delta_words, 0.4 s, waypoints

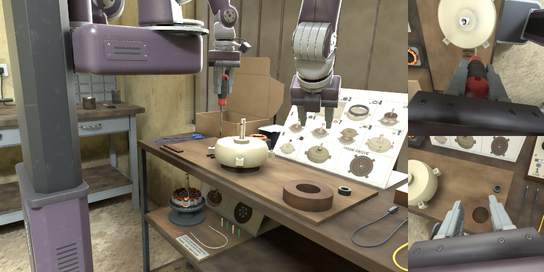R 268 132 703, 31 76 57, 89 -1 -46, 46. L 63 90 993, -1 100 0, -86 -1 -51, 32. Base. Camera 352, 0 24 97, 100 -1 0

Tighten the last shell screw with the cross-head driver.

R right 0 L left 25 down 5 near 20 ccw 45 close 9 B500500500
